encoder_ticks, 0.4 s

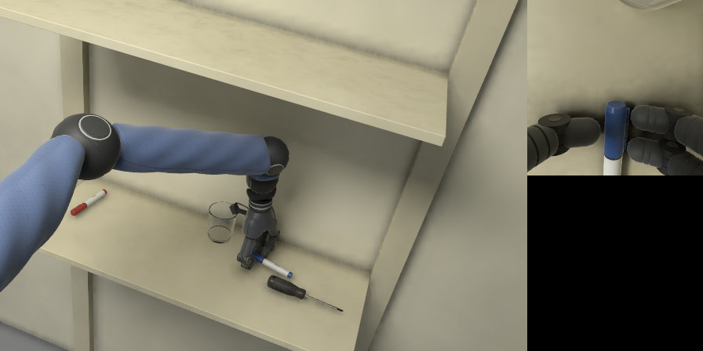R joints 103 35 106 58 69 23 -130, 566 -1047 4, -4 -9 -99, 54 -84 6, 24, tips 0 -24 159, 15 22 160, -15 22 160. Torso joints 681. Camera -308 -455 940, 71 -46 -53, -44 -88 17
3215,2449,3257,2710,2829,2305,571,24,0,-24,159,15,22,160,-15,22,160,681

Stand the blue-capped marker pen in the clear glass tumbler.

3215,2448,3256,2712,2828,2303,570,13,0,-21,159,15,15,160,-15,16,160,681
